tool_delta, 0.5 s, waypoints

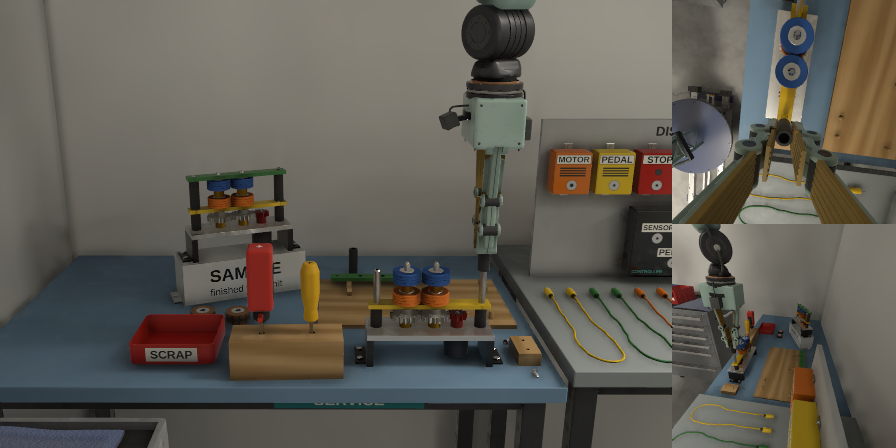R 254 368 1146, 0 100 0, 0 0 100, 19. Camera 563, 0 29 96, 100 0 0

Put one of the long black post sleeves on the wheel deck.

R500500550500500500491
